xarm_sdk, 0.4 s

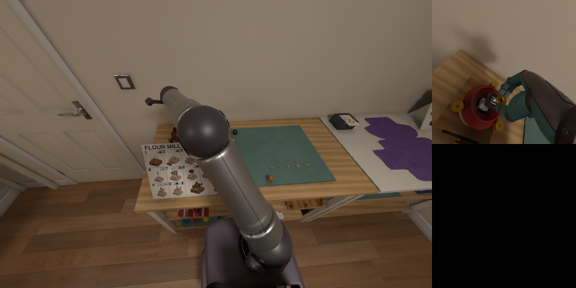R 641 298 248, -1 1 -100, 100 -4 -1, 21, tips 15 28 124, 23 63 125, 6 64 125, -10 43 56, -22 42 51. Base. Camera 20 150 759, 65 -5 -76, -8 -100 0
arm.set_servo_cartesian([640.8, 297.8, 248.2, -179.6, -0.5, 88.0])
arm.set_gripper_position(184)
arm.move_thumb(15.2, 27.9, 124.0)
arm.move_index(23.4, 63.1, 125.4)
arm.move_middle(6.3, 64.4, 125.5)
arm.move_ring(-9.9, 42.6, 56.1)
arm.move_little(-21.7, 41.7, 50.8)
base.move(0.0, 0.0, 0.0)

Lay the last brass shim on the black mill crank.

arm.set_servo_cartesian([642.8, 305.9, 246.5, -179.7, -0.7, 88.0])
arm.set_gripper_position(56)
arm.move_thumb(16.8, 37.0, 121.9)
arm.move_index(22.5, 58.3, 123.7)
arm.move_middle(6.0, 59.6, 123.9)
arm.move_ring(-10.0, 42.8, 56.0)
arm.move_little(-21.2, 41.3, 51.0)
